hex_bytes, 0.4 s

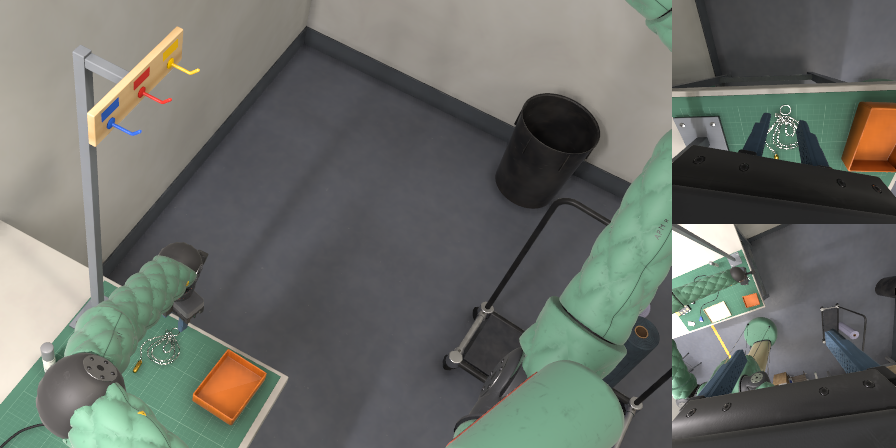R 268 697 1008, 0 100 0, 51 0 86, 110. L -39 1578 898, 0 100 0, 75 0 -66, 37. Camera 2378, 15 79 60, 98 -19 0

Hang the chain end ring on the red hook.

8017FF80080080080000082880C9A780E7F896AA9D
